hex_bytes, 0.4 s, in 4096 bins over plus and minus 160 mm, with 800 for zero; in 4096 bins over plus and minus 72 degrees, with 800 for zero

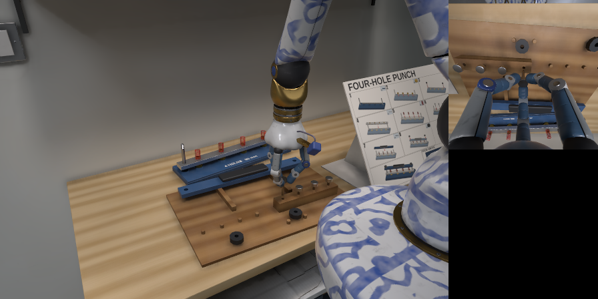R 123 398 644, -1 100 1, -100 -1 5, 13, tips 0 -15 146, 12 7 146, -13 7 146. Base. Camera 488, -2 44 90, 100 4 0

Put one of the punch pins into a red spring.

44E8556B57F98017E2FF180080E7FF8098007FD80B7F37FC800800800
